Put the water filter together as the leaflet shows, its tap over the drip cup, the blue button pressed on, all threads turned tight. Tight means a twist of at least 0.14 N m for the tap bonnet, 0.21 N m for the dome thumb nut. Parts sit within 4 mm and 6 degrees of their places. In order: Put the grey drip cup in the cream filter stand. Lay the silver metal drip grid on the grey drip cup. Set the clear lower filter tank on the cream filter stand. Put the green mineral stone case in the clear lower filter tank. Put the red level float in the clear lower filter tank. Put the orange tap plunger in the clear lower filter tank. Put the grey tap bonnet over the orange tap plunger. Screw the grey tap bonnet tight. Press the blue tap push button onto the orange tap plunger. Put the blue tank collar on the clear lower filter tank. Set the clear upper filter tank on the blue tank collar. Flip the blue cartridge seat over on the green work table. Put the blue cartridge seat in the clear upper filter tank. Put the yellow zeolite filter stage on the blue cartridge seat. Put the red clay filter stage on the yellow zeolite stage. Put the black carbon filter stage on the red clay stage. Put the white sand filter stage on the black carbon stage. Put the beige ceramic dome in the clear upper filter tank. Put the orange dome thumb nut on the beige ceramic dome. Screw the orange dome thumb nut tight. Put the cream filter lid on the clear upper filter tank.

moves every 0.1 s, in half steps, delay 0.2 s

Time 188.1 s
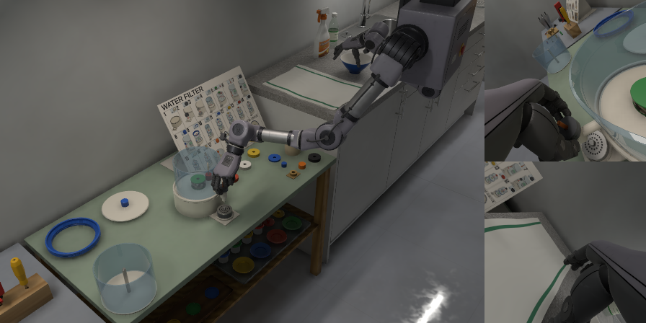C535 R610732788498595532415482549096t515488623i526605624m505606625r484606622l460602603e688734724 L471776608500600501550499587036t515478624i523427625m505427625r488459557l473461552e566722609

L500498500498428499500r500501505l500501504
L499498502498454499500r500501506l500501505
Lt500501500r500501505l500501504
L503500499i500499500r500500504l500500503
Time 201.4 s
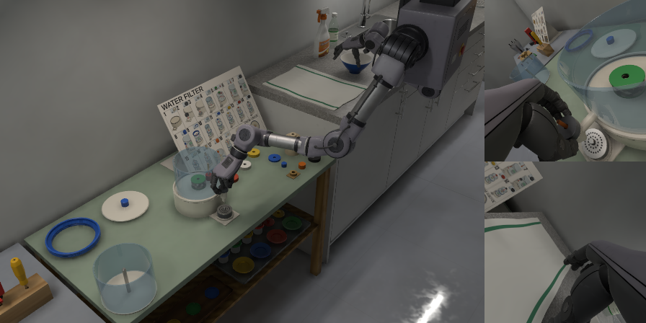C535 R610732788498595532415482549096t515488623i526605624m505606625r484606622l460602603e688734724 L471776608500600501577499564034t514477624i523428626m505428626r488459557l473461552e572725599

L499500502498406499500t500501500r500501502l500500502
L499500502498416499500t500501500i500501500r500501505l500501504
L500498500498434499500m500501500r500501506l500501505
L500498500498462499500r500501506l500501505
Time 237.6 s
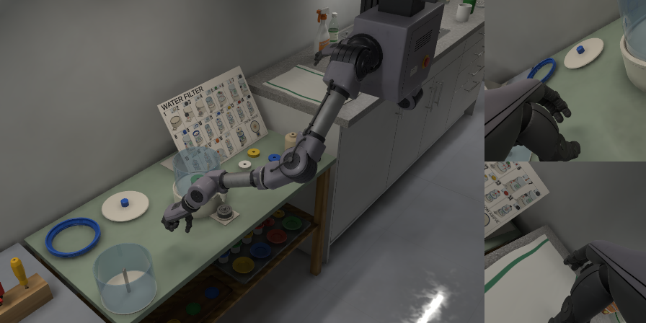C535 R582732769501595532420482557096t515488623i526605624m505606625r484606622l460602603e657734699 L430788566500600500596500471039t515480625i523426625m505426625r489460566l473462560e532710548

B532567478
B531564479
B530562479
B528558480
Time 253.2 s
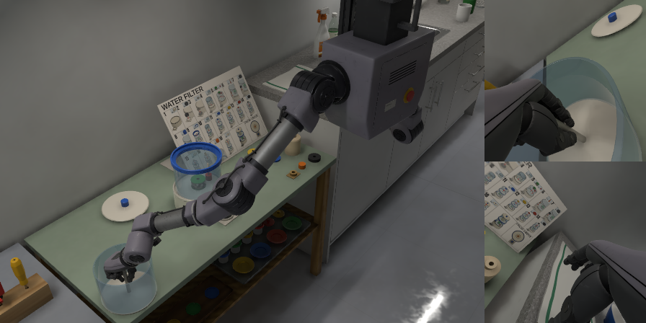C535 R580732719506595531430482569096t515488623i526605624m505606625r484606622l460602603e639734637 L397794516500600500586500449006t515466625i521445626m505444626r489460566l473462560e486703505

Lt501488496i499508498m500504497r500500497l500500497
Lt500491498i500506499m500502498
Lt501491497m500503498r500500497
Lt501489497i500506498m500504498r500500497l500500498
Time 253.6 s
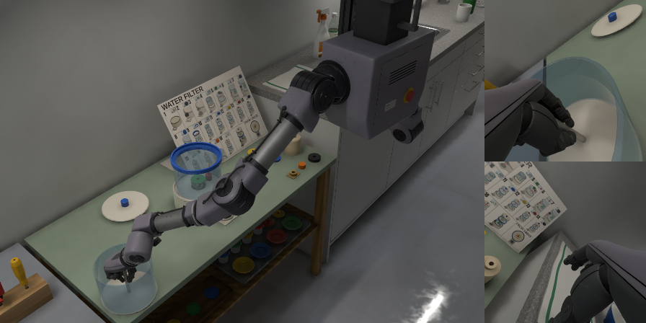C535 R580732719506595531430482569096t515488623i526605624m505606625r484606622l460602603e639734637 L397794516500600500586500449004t515465624i521446626m505446625r489460564l473462558e486703505

Ll500500498
L499496502r500500497l500500498
L498472508500502500500i499507498r500499497l500500498
L498442521500508500500t501488496i499507497m500505497l500499498
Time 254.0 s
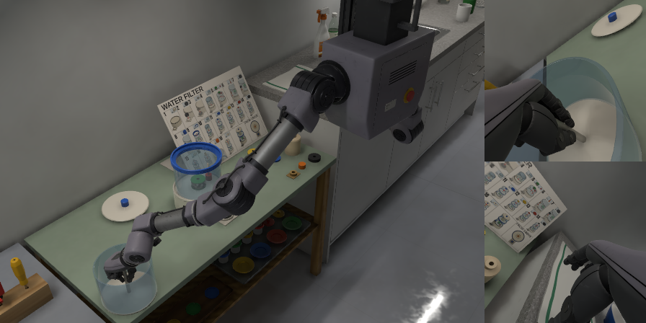C535 R580732719506595531430482569096t515488623i526605624m505606625r484606622l460602603e639734637 L397794516500600500586500449004t515465624i521446626m505445625r489460561l473462555e486703505

L497418547501518498500t502486495i499508496m500506497r500499498l500499498
L499408573502528496500t502485495i499509496r500499498l500499498
L503412593502534496500m500506497l500499498
L504416600500538496500r500499499
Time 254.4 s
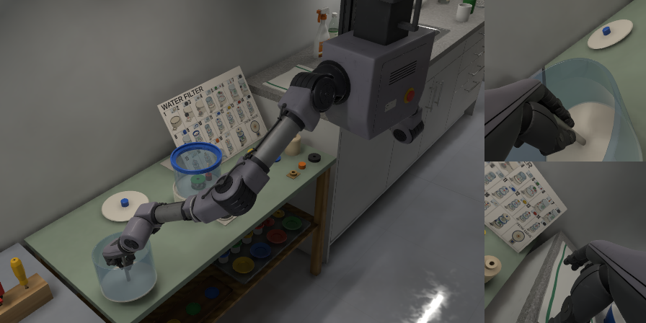C535 R580732719506595531430482569096t515488623i526605624m505606625r484606622l460602603e640734637 L397782523501600500581499442003t515464624i521446625m505446625r488458557l473461553e487696497

L505420603499536497500l500499499
L505420603501532498500
L508422605502528501500
L511422604502524501500
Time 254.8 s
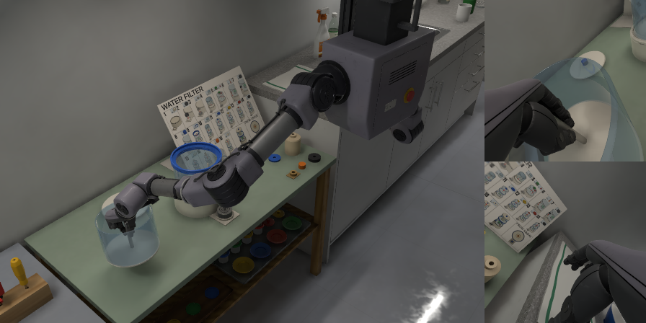C535 R580732719506595531430482569096t515488623i526605624m505606625r484606622l460602603e639734637 L399765543503600499564497423003t515464624i521446626m505446625r488457556l472460551e482687495

L516424602502518501500
L522424605501516503500
L529428604501512503500
L535430605
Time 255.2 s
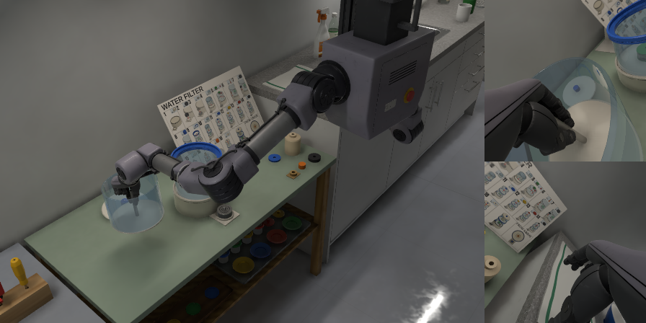C535 R580732719506595531430482569096t515488623i526605624m505606625r484606622l460602603e639734637 L402750564502600499551498414003t515464624i521446626m505446625r488457556l472460551e479686498

L544438600
L552444602501500503500
L558452603501496503500
L565462604503490504500
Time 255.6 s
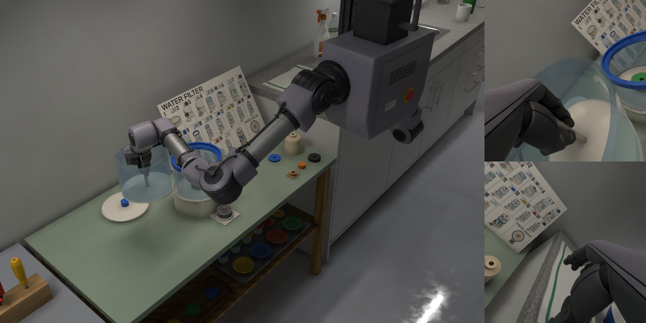C535 R580732719506595531430482569096t515488623i526605624m505606625r484606622l460602603e639734637 L410737585500600499548499412003t515464624i521446626m505446625r488457556l472460551e478694506

L568476605505484503500
L571488605505480503500
L575498604504478502500
L579506602500478500500
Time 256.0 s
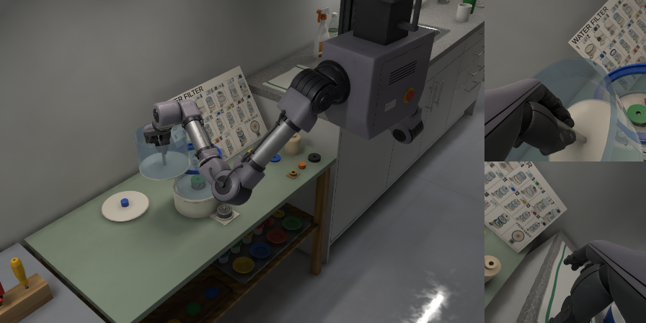C535 R580732719506595531430482569096t515488623i526605624m505606625r484606622l460602603e639734637 L423730606498600501555502416003t515464624i521446626m505446625r488457556l472460551e484712525

L576512585499480497500
L571514569497484496500
L554518545496490496500
L535520529495494497500
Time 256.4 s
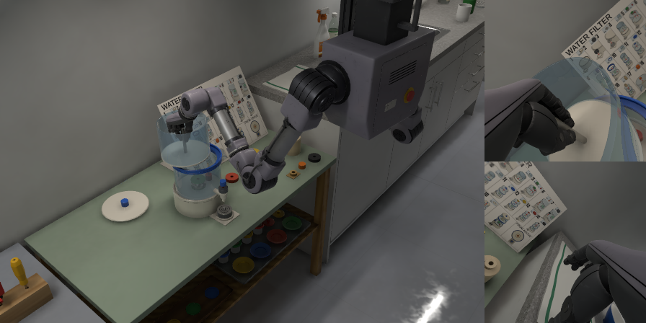C535 R580732719506595531430482569096t515488623i526605624m505606625r484606622l460602603e639734637 L439732625498600502567503426003t515464624i521446626m505446625r488457556l472460551e503728558

L516514512
L504504504
hold
hold
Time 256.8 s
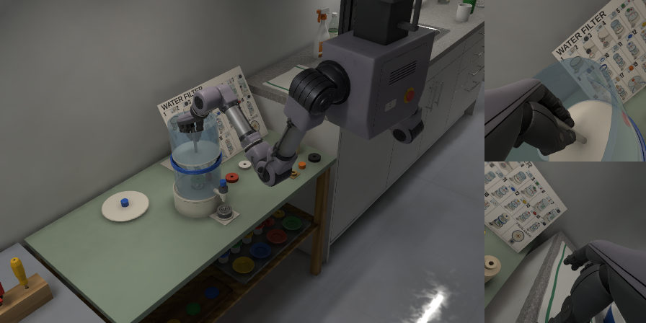C535 R580732719506595531430482569096t515488623i526605624m505606625r484606622l460602603e639734637 L446735630500600500570500429003t515464624i521446626m505446625r488457556l472460551e516730571

hold
hold
hold
L497498501
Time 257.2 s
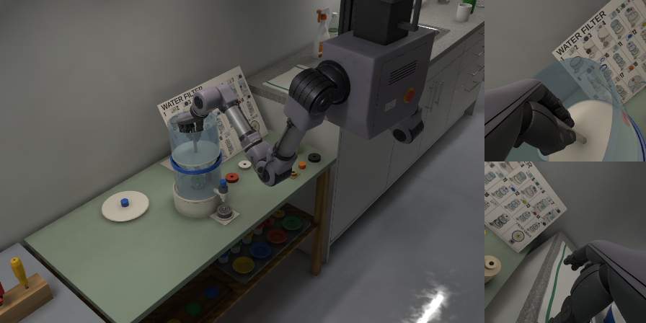C535 R580732719506595531430482569096t515488623i526605624m505606625r484606622l460602603e639734637 L446735630500600499570500429003t515464624i521446626m505446625r488457556l472460551e516730571

hold
Li499510496
hold
hold
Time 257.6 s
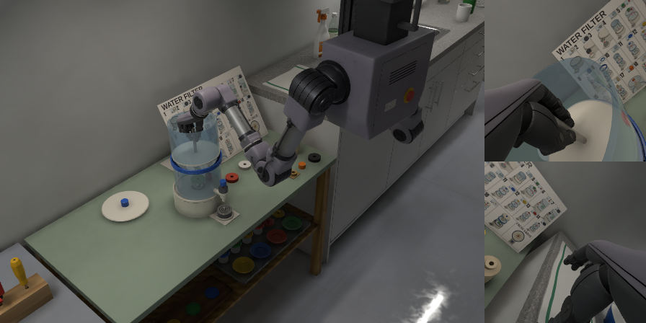C535 R580732719506595531430482569096t515488623i526605624m505606625r484606622l460602603e639734637 L446735630500600499570500428003t515464624i521446626m505446625r488457556l472460551e515730571

L500504500504500502500
L501512498505500503500
L502516496
L501516498502500501500
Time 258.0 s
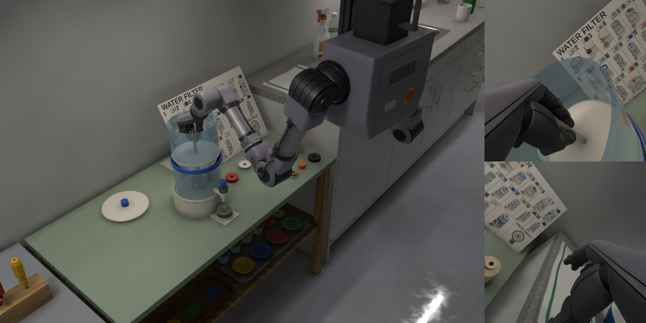C535 R580732719506595531430482569096t515488623i526605624m505606625r484606622l460602603e639734637 L446736631499600501570501428003t515464624i521446626m505446625r488457556l472460551e516730571

L499516502
L499518502
L500512500
hold
